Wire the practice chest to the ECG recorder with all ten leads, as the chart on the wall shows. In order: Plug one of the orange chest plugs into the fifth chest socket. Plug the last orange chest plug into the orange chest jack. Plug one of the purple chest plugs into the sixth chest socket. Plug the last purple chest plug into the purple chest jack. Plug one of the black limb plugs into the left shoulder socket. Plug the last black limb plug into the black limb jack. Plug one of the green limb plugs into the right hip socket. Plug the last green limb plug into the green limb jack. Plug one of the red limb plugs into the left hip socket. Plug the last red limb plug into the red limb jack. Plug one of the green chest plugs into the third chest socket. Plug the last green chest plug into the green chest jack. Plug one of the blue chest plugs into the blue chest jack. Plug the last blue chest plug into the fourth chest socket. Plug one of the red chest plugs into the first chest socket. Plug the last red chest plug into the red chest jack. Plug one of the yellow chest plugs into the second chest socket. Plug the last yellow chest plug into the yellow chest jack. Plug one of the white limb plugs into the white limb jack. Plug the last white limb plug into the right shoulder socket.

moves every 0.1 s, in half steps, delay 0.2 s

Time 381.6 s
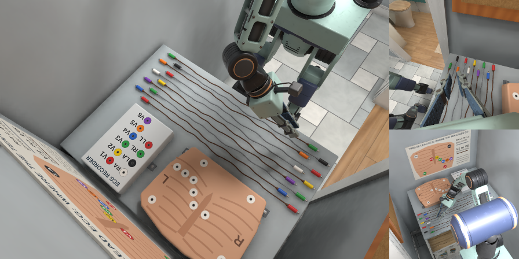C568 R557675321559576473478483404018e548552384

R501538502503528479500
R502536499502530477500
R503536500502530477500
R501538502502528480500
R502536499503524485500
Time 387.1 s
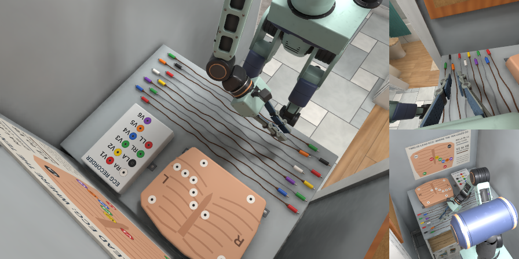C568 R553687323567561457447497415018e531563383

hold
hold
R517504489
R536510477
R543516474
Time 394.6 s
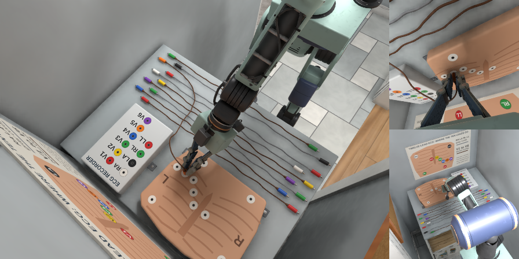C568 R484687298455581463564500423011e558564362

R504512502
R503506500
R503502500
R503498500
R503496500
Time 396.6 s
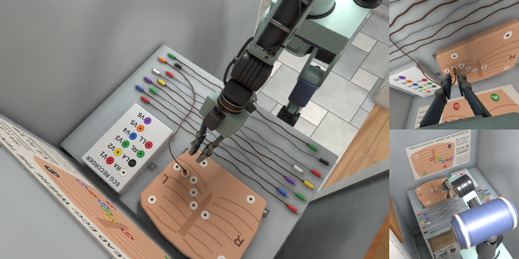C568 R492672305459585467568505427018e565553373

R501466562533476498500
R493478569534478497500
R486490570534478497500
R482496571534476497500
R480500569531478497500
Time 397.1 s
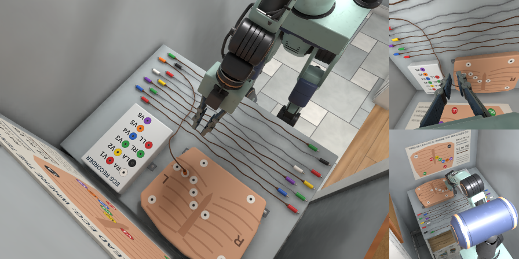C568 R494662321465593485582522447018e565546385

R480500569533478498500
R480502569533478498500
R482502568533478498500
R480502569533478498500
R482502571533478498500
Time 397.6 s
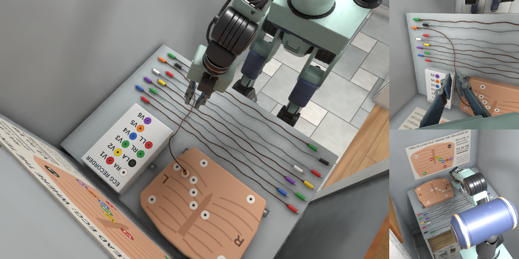C568 R489662339469595504591531471018e562545387

R482502571533478498500
R482502568533478498500
R482502568533478498500
R482504568533478498500
R482504568533478498500
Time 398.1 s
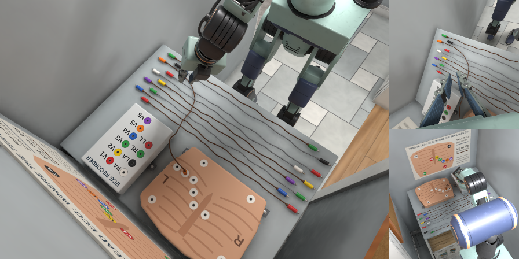C568 R483662359467590527594533504018e560546387

R483510567533478498500
R484516564530478498500
R484530558531478497500
R485542550533478498500
R487556540533478498500
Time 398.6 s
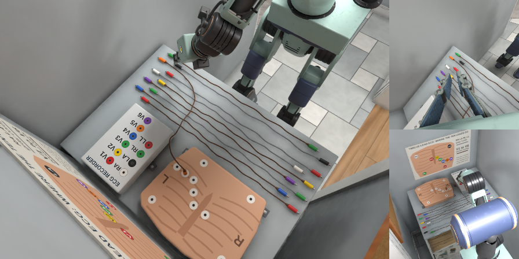C568 R479665378461580545591525533018e558548384

R489564530531478500500e490554430
R493568519531478500500e492564423
R494568508530478498500e493570424
R495562504527480498500
R497546503520484499500
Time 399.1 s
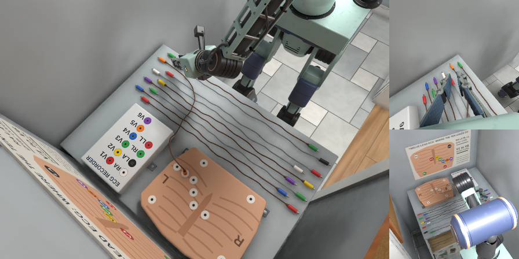C568 R475681387452565559582509557018e554561368

R498526501513490500500
R500512500
hold
hold
hold
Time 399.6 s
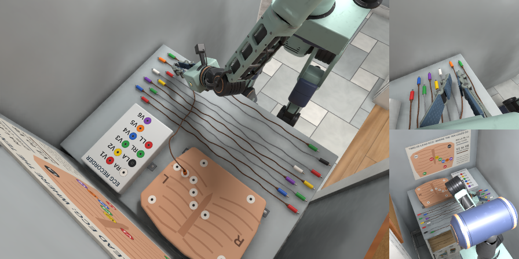C568 R475690387446557562576500565018e553573356

R486504517500494500500
R473510533500488500500
R465516543499486498500
R461516544500486500500
R459520545500486500500
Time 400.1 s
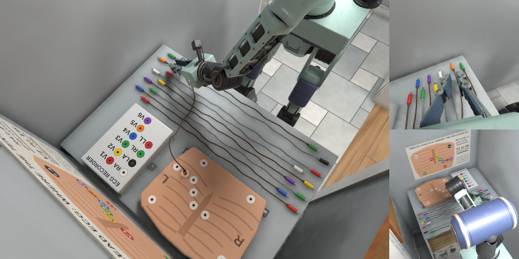C568 R471691392443557559572500570018e553574356

R463522540498486501500
R470524533498486501500
R481522521500486500500
R492518512
R497514505
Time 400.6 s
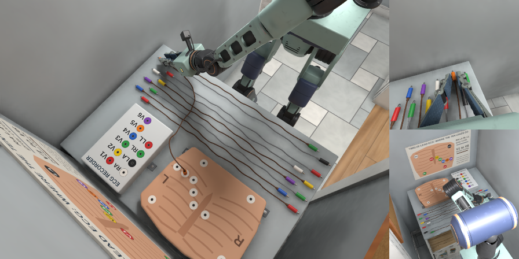C568 R461697402436557551562500578018e551582351

R498510501
hold
hold
R497510500499500498491
R497510500499500498491
R497510500499500498491
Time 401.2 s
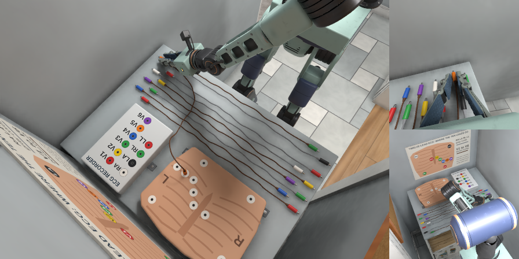C568 R460699403434557550560500580017e552587348

R495508497499498498488
hold
hold
R496506495
R495494491497500500500
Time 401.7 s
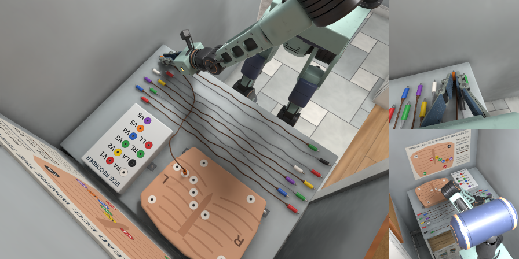C568 R461699404435557550560500580011e552587348

R494476487494502500500
R494450487490508498500
R494436484483512496500
R493432482475516495500
R492430481471520493500
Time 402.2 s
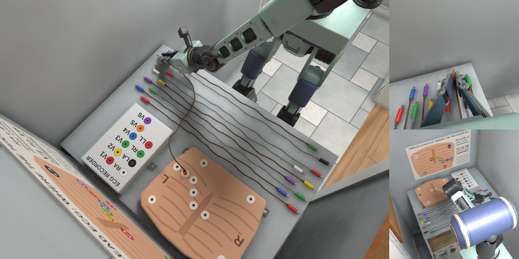C568 R460693402436560549562503578011e552579353

R493430480468522493500
R491430477468522493500
R489434472469520495500
R490438467469520492500
R490444461469522492500
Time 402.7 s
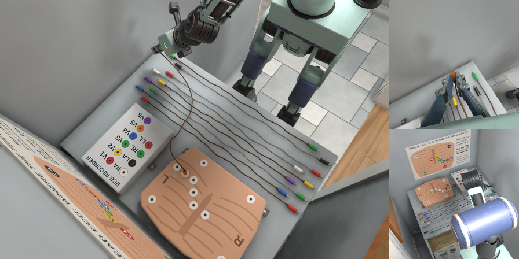C568 R458675396448575541576518563011e549554380

R490450454468522493500
R490460448468520493500
R489468444468520493500
R489482441468522493500
R488492437468522493500
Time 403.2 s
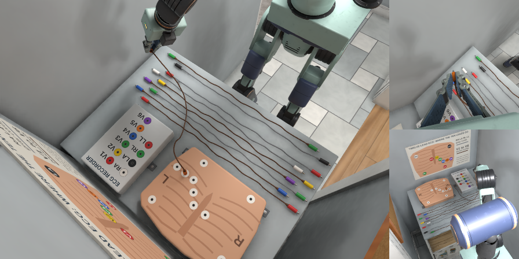C568 R456660385460588526588528539011e548547396

R488498434468522493500
R488500437468520493500
R489500438466520494500
R491500437466520494500
R491500437468522493500
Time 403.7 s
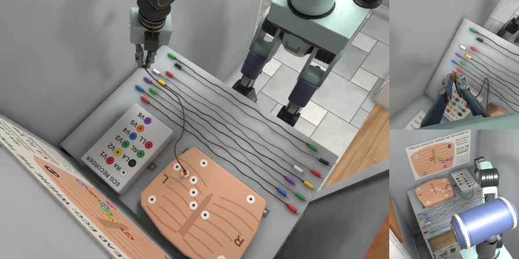C568 R453658368470595506595530512011e543548398

R489502438468522493500
R490506435466522494500
R489510438466520494500
R490524442468520493500
R488538449468520493500
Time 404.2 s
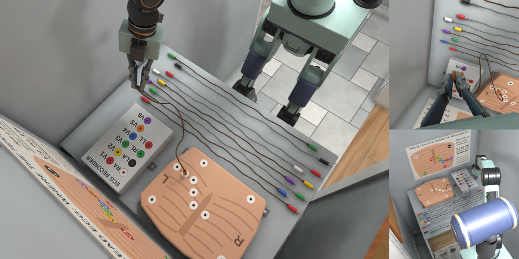C568 R450658350474595482596523483011e537551399

R489552459466520494500
R490558469466522494500
R491554484472518495500
R494548490475516495500
R496538495482512497500
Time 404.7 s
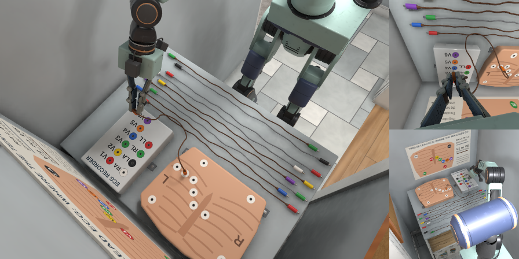C568 R447669337474588460591509460011e527557402

R499524498490506498500
R502512499
hold
hold
hold
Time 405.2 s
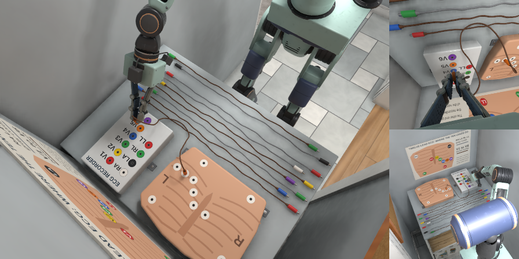C568 R446678335472582450587500451011e519563410

R504510499
R507520496
R506524498
R502520499
R500518500
R498514501
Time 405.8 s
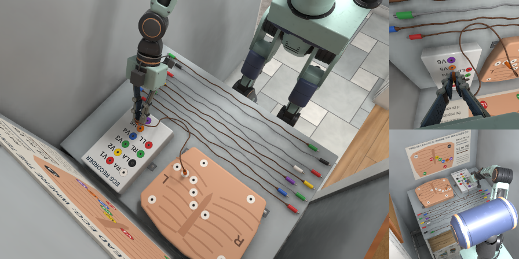C568 R447680335472582450587500451011e517564410

R500512503
R501514502
R503518503
R503524503
R503530503
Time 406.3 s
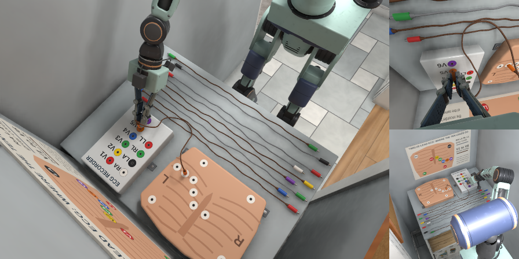C568 R447684335472582450587500451011e515566411

R503534503
hold
hold
R501528502
R501522502
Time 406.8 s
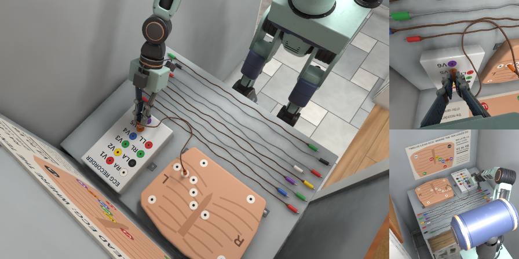C568 R447684335470580448587501451011e514567413

R502518499
R502514499
hold
hold
R501506502
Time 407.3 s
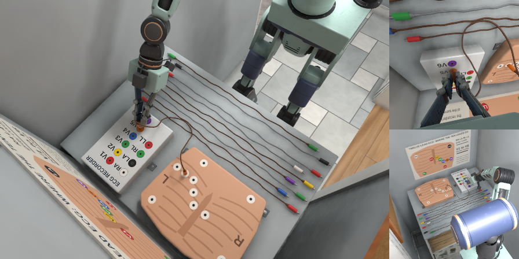C568 R447684335471581449587500451011e515567411

R501500502
R503490500
R503482500
R502486499
hold
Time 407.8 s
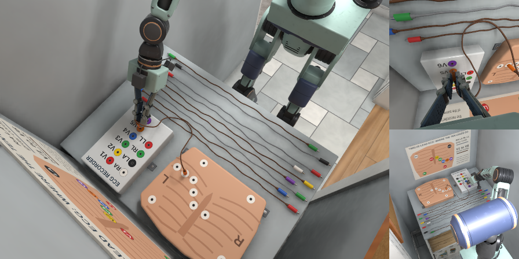C568 R447684335472582450587500451011e516566411

hold
hold
hold
R501504504
R504506507
R501508504
